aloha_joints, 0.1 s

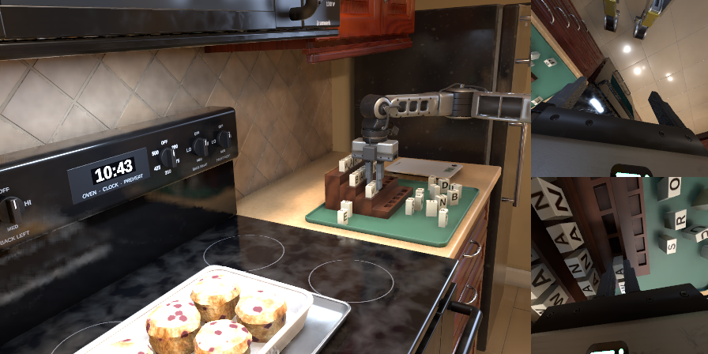R joints 88 71 -84 84 -91 94 151, 450 -453 75, 0 0 -100, -66 75 0, 15. L joints 127 14 -83 103 -51 96 -86, 280 -11 276, 0 0 -100, 0 100 0, 110. Torso joints 424. Camera 1006 612 470, -22 -93 -29, -97 25 -6
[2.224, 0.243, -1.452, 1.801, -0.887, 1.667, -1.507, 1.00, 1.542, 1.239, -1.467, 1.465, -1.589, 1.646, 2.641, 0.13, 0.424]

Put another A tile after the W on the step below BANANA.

[2.224, 0.242, -1.452, 1.800, -0.887, 1.668, -1.508, 1.00, 1.540, 1.239, -1.468, 1.466, -1.589, 1.643, 2.641, 0.26, 0.424]
